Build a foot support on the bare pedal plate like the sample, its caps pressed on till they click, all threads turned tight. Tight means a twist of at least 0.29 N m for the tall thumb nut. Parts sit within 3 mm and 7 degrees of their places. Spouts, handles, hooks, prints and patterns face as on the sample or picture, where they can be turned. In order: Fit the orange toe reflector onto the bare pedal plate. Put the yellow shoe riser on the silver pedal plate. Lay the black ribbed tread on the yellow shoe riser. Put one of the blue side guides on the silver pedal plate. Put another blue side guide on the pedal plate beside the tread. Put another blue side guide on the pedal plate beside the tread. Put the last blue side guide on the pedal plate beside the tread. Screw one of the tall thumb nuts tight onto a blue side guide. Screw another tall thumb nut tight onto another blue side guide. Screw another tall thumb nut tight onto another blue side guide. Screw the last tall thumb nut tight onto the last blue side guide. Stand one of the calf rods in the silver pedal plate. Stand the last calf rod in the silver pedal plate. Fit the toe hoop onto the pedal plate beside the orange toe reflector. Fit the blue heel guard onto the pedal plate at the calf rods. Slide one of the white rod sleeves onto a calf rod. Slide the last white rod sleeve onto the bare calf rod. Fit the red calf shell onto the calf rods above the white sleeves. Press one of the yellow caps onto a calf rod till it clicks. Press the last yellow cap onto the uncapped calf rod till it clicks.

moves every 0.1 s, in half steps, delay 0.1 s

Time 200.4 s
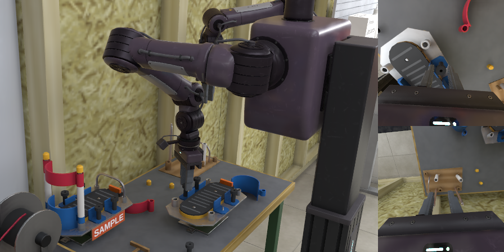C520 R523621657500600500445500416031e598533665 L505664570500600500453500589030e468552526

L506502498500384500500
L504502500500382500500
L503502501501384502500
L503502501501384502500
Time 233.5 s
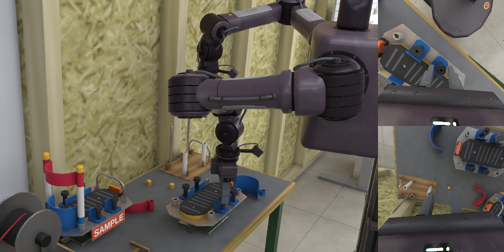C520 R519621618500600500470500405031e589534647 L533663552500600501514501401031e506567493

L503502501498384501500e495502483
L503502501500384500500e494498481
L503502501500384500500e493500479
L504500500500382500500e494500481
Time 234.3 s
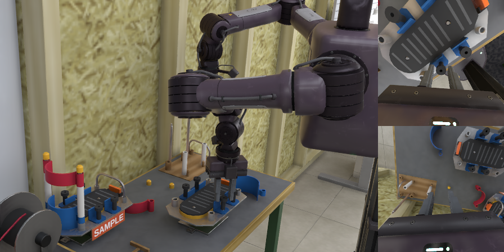C520 R519621618500600500470500405031e589534647 L533663552500600500594500534031e506567493

L504502500500410500469
L503502501498456501500
hold
L503500503500500500500
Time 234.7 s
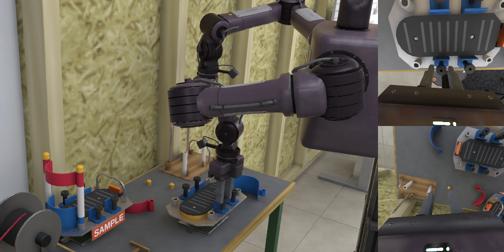C520 R519621618500600500470500405031e589534647 L533663552500600500564500576031e506571491

hold
hold
hold
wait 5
L503500501500550500500e491482484
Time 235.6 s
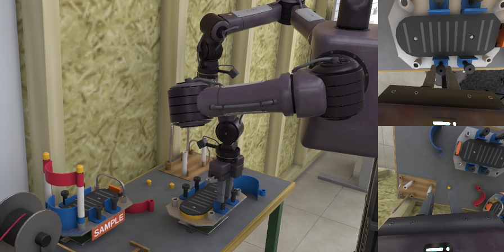C520 R519621618500600500470500405031e589534647 L533663552500600500565500576022e506571491

L503500501500598500500
L503500501500614500500e491462493
L503500501500616500500
L503500501500618500500
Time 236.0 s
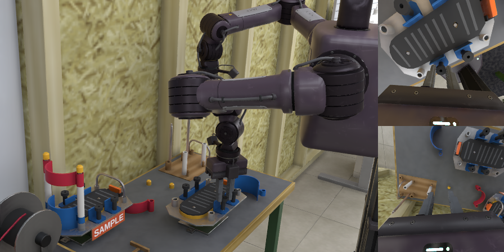C520 R519621618500600500470500405031e589534647 L533663552500600500596500528022e506566493

L503500501500618500500e494460496
L501500502500616500500
L501500502500616500500
L501500502500616500500e497458499
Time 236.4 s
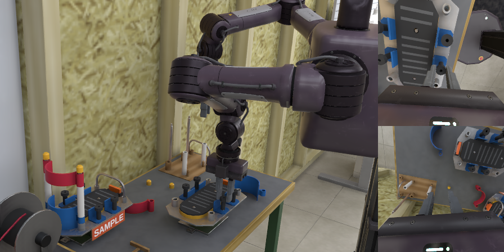C520 R519621618500600500470500405031e589534647 L533663552500600500582500443022e506558497

L501500502500616500500
L501500502500616500500
L501500502500616500500e507456506
L501500502500618500500
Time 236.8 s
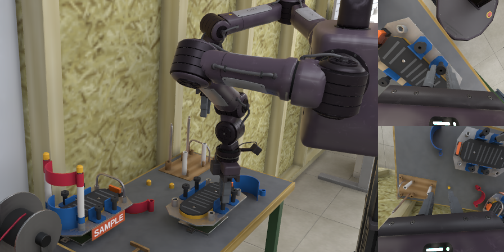C520 R519621618500600500470500405031e589534647 L533663552500600500508500400022e508550501

L502500504500616500500
L502500504500616500500e502476499
L502500504500616500500e497486493
L502500504500616500500e495492489
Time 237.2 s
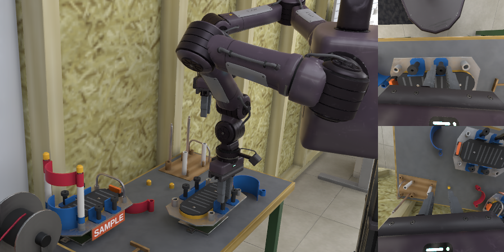C520 R519621618500600500470500405031e589534647 L533663552500600500428500431022e511542506

L502500504500618500500e490500482
L502500504500618500500e486506478
L503500503500616500500e491498484
L503500503500616500500e495492489
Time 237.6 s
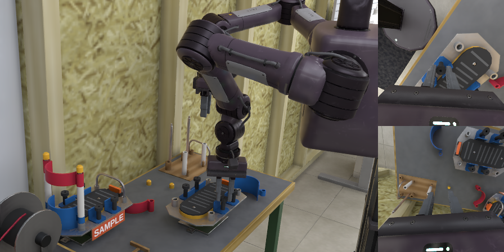C520 R519621618500600500470500405031e589534647 L533664552500600500401500513022e511542506

L503500503500616500500e491498484
L503500503500616500500e486506478
L503500503500616500500
L503500503500616500500e494492487
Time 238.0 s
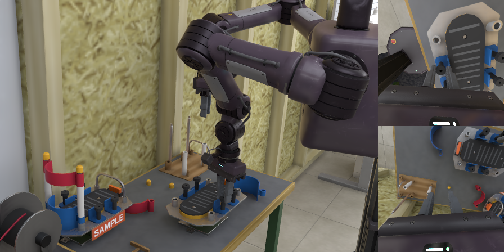C520 R519621618500600500470500405031e589534647 L533664552500600500446500584022e512542506

L503500503500608500500
L503500503500568500500
L503500503500524500500
hold
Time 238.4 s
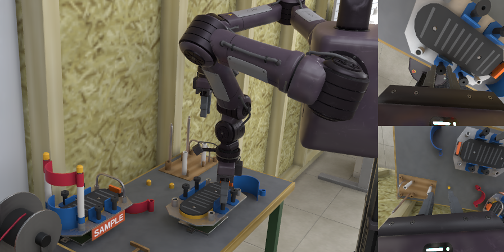C520 R519621618500600500470500405031e589534647 L533664552500600500516500599022e513539508

hold
L503500501500500500510
L503500501500500500509
hold
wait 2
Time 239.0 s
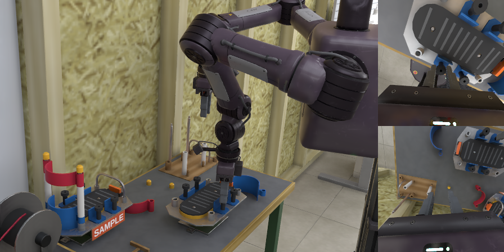C520 R519621618500600500470500405031e589534647 L533664552500600500518500598026e514539508

hold
L503502501500474500500
L503502503500426500500
L503502501500394500500
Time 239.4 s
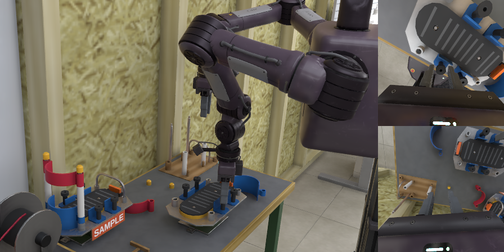C520 R519621618500600500470500405031e589534647 L533663552500600500503500600031e513540507

L502502499500384500500
L503502501500384500500
L503502501500384500500
L503502501498384501500
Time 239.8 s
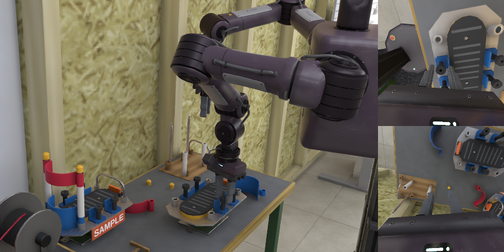C520 R519621618500600500470500405031e589534647 L533663552500600500425500566031e509548502

L503502503498384501500
L502502504500384500500
L503502501500384500500
L502502499500384500500
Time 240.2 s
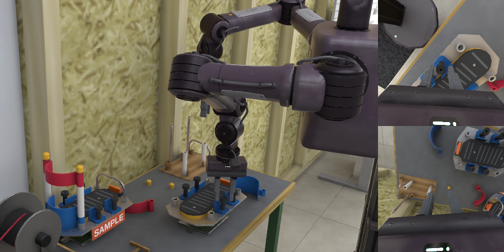C520 R519621618500600500470500405031e589534647 L533663552500600500401500484031e506557497

L503502501500384500500
L503500501498384501500e494528470
L503500501498384501500
L503502501500382500500e495508478
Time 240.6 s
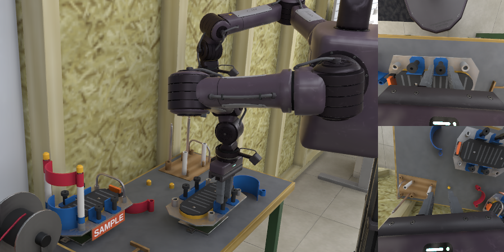C520 R519621618500600500470500405031e589534647 L533663552500600500460500408031e506567492

L503502501500382500500e495498483
L503500503500384500500e496498485
L503502503500384500500e494494485
L503502501498384501500e495502483
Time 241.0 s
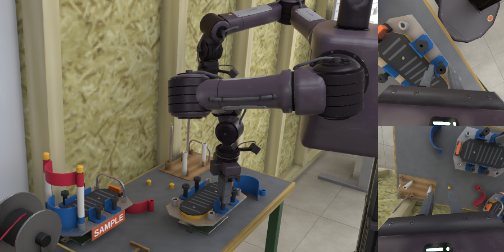C520 R519621618500600500470500405031e589534647 L533663552500600501536501407031e506567492

L503502501497384499500e495500483
L503502501500384500500e494500481
L503502501500384500500e492494482
L504500500500384500500e494500481
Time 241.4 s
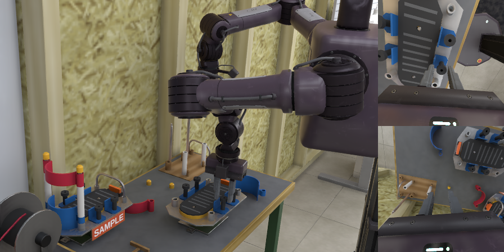C520 R519621618500600500470500405031e589534647 L533664552500600500595500468031e506567493

L503500503500384500500e495498483
L503502501500384500500
L503502501500382500500e496526471
L503502501499410498469
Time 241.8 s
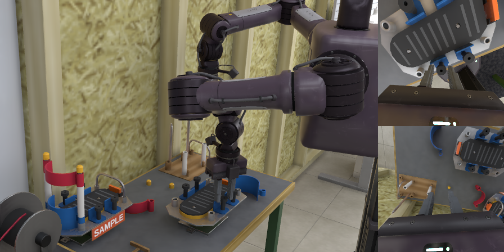C520 R519621618500600500470500405031e589534647 L533663552500600500585500553031e506568492

L503502501500456500500
hold
hold
hold
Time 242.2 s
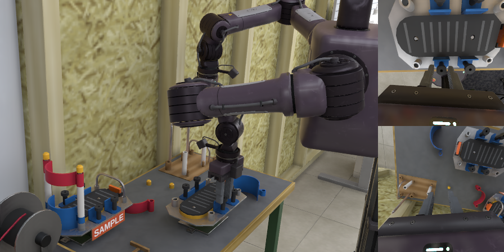C520 R519621618500600500470500405031e589534647 L533664552500600501564500577026e506571491

hold
hold
hold
L503500501498550501500
L503500501498600501500e492468497
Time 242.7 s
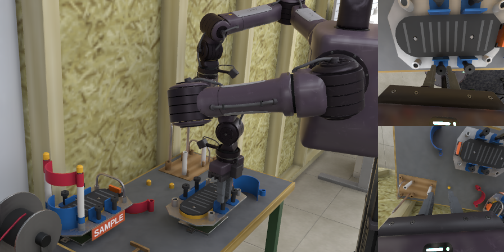C520 R519621618500600500470500405031e589534647 L533664552500600501565499576022e506571491

L503500501498616501500
L503500501498616501500
L503500501500616500500e495462498
L503500501501616502500
